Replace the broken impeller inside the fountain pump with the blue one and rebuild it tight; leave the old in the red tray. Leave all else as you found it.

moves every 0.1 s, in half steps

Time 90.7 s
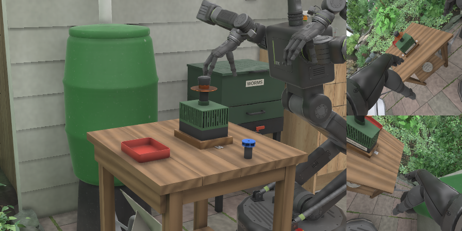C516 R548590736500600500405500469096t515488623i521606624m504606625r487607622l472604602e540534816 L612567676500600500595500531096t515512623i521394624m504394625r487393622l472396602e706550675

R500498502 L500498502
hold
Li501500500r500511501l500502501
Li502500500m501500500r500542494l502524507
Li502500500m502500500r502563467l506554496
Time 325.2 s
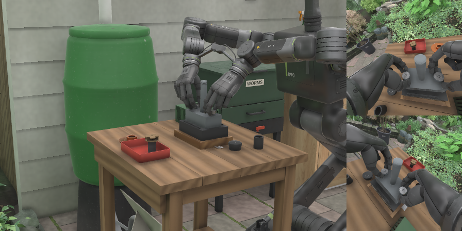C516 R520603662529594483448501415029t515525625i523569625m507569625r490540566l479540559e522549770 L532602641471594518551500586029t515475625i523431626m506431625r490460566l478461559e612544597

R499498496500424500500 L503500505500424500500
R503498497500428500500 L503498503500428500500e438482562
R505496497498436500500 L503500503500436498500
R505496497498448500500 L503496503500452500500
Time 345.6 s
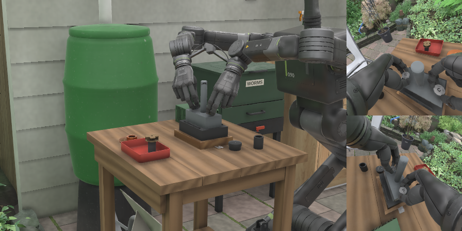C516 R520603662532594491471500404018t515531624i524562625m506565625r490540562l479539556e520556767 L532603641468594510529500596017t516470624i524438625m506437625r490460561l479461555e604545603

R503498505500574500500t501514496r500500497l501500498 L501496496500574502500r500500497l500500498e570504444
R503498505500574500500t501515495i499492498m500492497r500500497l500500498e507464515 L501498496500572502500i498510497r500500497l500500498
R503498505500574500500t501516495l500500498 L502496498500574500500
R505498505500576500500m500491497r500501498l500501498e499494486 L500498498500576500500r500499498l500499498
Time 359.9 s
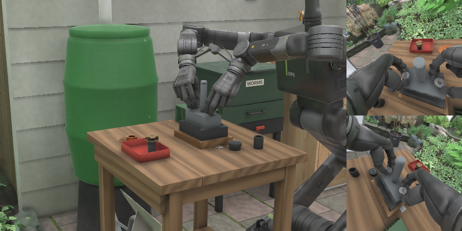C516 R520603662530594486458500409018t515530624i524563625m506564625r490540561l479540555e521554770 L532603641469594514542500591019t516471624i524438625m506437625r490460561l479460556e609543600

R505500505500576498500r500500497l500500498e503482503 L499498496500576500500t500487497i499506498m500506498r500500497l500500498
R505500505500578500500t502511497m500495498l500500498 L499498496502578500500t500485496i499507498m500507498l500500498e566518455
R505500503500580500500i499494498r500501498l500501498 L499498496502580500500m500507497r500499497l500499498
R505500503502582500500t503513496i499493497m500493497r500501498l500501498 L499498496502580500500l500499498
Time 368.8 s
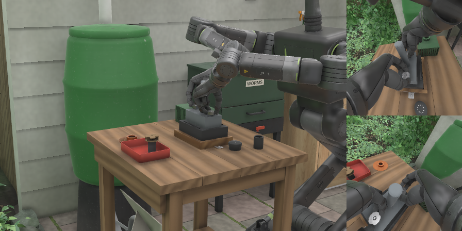C516 R520603662479594473419499558018t515530624i524563625m506563625r490543556l478542551e526546733 L532603641519594528581501441017t517470624i524438625m506437624r490458556l478458551e616562592

hold
Rt503516496 L500496502500500498500
Rt503514496i499494498m500495498 Lt498486496i499507498m500506498
Rt501506498i499497499m500498499 Lt499494498i500503499m500503499
Rt500499500i500501500m500501500 L500498502500498498500t501500500i500499500m500500499
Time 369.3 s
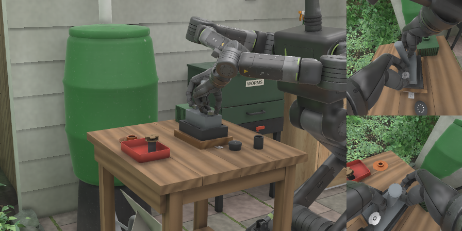C516 R520603662479594472419500558018t515530624i524563625m506563625r490543556l478542551e526546733 L532603641519594528581501441018t516470624i524438625m506436625r490457556l478458551e615562592

R498498502500492500500t500499500i500501500 L500498502500490498500t500501500m500499500
R500498502500480500500t500499500i500502500m500502500 L502498502500480498500t500502500i499498500m500498500
R498498502500466500500t500499500i500503500m500503500 L502498502500468500500t500502500i499498500m500498500e526482486
R499498504500454500500t500497500i500504500m500504500 L504498501502454500500t500503500i500497500m500496500
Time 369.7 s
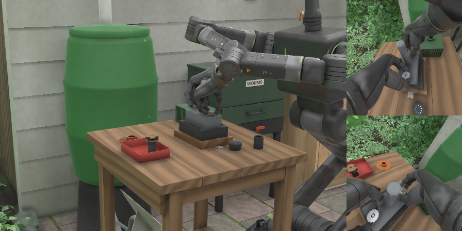C516 R520603662482594471414499551022t514527624i524565625m506565625r490543556l478542551e525546737 L532603641517594529586500449023t516473625i524435626m506435625r490457556l478458551e618560591

R499498504500442500500 L505496503500442500500m500498500
R499498504500434500500e486498577 L505496503500434500500i500497500r500501501l500501501
R497496503500430500500r500499502l500499501 L505496503500430500500t499501500r500501502
R497496503500430500500r500498506l501498505 L507498503502430500500m500499501r500502506l501503503
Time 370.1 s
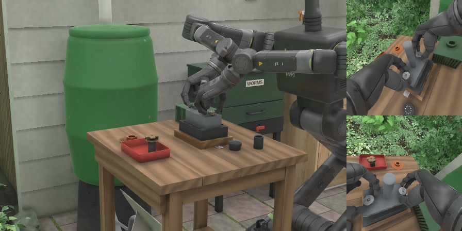C516 R520603662495594467401499513028t514525625i524568625m506568625r490543556l478542551e522545751 L532603641504594534599500486028t516475625i524432626m506432625r490458557l478458551e626552588

R497498503500430498500t501500500r500499504l500498504 L507500503500430498500t499500500r500500505l501502505
R498500500500430498500r500499506l501499506e497512572 L505500503500428498500r500501503l501501504e490462512
R496498501500428500500m500501500r500499505 L503498503500426500500r500500502
R498498498500428500500l501500504 L503498503500426500500r500500502l500500502
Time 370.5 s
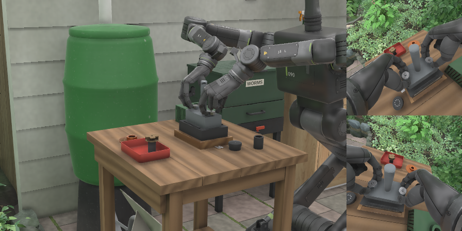C516 R520603662513594469408500460029t515525624i524568625m506568625r490540564l479539558e522548765 L532603641487594531592500539029t515475625i524431626m506431625r490459562l479461556e625545590

R498500498500426498500r500500502 L502498502500426500500r500500502
R498498498500426498500 L503498503500426500500r500500502l500500502e446480534
R498498498498428500500 L503498503500426500500
R500498498498428500500m501501501 L505498503500426500500r500501501
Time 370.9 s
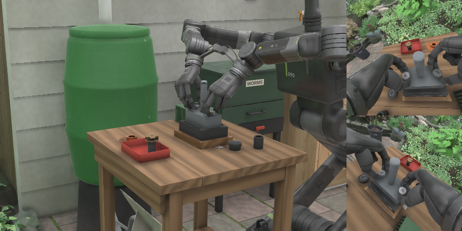C516 R520603663527594480438501421029t515525624i524568625m506568624r490540566l479539560e521551771 L532603641473594521562500579029t515475625i524431626m506431625r490459565l478461558e615542596

R501498496498430500500 L503498503500430500500
R503498495500436500500e495532475 L503498505500438500500e441492547
R503498497500450500500 L503498503500450500500r500500501l501500501
R504498499500462500500 L502498502500464500500
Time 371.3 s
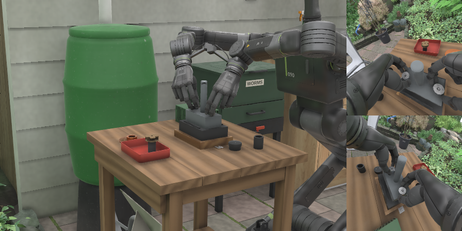C516 R519603662533594492476500403029t515525624i524568625m507569625r490540566l479539560e520557767 L532603641466594508523500597029t515475625i524431626m506431626r490460565l479461559e604540605

R504498499500476502500 L504500501500478500500
Rm499500500
hold
hold
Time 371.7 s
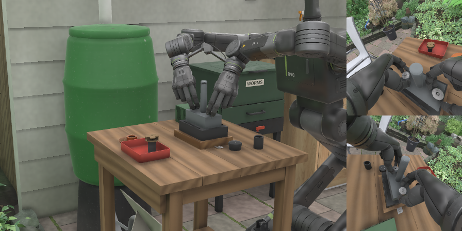C516 R520603662533594496487500401029t515525624i524568625m506569625r490540566l479539560e520559765 L532603641466594505514500599029t515475625i524431626m506431626r490460566l479461560e602541607

Rt500504500i500497500m500496500 L502496500t500496500i500505500m500505500
R502498502500502500500t500505500i500496500m500495500 Lt500494500i500506500m500506500
Rt500505500i500496500m500495500 L502496500500502500500i500506500m500506500
R502498502500502500500t500505500i500495500m500495500 Lt500495500i500505500m500501500
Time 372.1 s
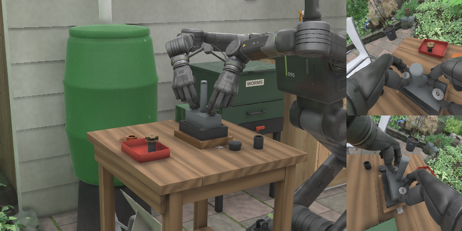C516 R520603662533594495486500401021t515529625i524564625m506565626r490540566l479539560e520559765 L532603641466594505514500599020t515471625i524437626m506436626r490460566l479461560e602540607

R502498500500502500500t499500500i500495500m501500500 L502498502500502500500t500491497i499505498m500505497r500500499l500500499
R502498500500504500500t500506498i499498499m500497498 L502498502500504500500t502480493i498509496m499511495r500500497l500500497
R502498502500510500500t501517495i498495498m500492497r500500498l500500498 L502498500500510500500t502480492
R503498503500518500500t503525491i498491496m499488495r500500497 L504498499500518500500t501482494r500500497l501500497
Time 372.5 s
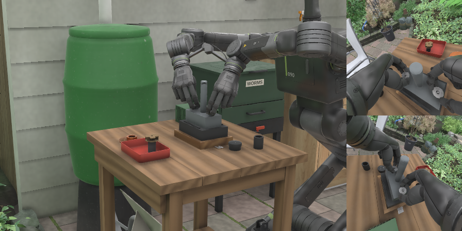C516 R520603662534594494481500402018t515531624i523563625m507564625r490540564l479539559e520558766 L532603641466594506519500598017t516469624i523438625m506436625r490460563l479461557e603541606

R502498502500534500500t502519493i499492497m499491496l501500497 L503498497500534500500m500510496r500500497e528500476
R502498502500548500500t502518494m499490496r500500497 L502498498500548500500t500481494m500510496r500500497l501499498
R503498503500560502500t502519493r500500497l501500498e508450521 L501496496502562500500t501478492i499510497m500511495r500500497l500500498
R503498503500568502500t503522492i498491497m500488495r500500497l500500498 L501498496502568500500t500481493i499509497m500510496r500500497l500500498
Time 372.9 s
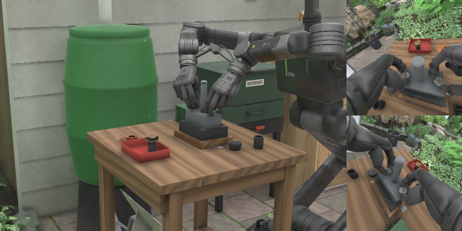C516 R520603662529594483450500413017t514531624i524562624m506565625r490540561l479540556e521553770 L532603641471594518551500586016t517469624i523438625m506437625r490460560l479460554e610541599

R503498505500574500500t504525491i498490497m500487495r500500497l500500498 L501498496500572500500t500479492i499510497m500511496l500500498e567512451
R503500503500576498500t505526490m499485494l500500498 L500498498500574502500t499476490i498512496m500512495r500499498l500499498
R503498503500574500500t505525490i498489496r500501497l500501498 L500496498500574502500t498474490
R503498503500574500500l500501498 L498498498502574500500t498475490r499499499l500499499e544514474
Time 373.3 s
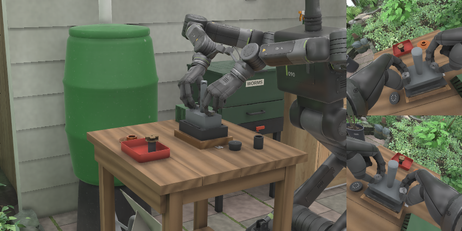C516 R520603662518594471415500448016t513532624i524562625m506565625r491541558l479540553e522546768 L532603641483594529586500551016t518469624i523438625m506437625r491459557l479459552e622544591

R503498503500576500500 L498498498502574500500r499499499l500499499
R503498503500576500500t506525490r499501499l500501499 L498498498500572500500
R503498503500574500500e504486423 L498496500500572500500
R503498503500572500500 L496496501500570500500t496475490r500498499
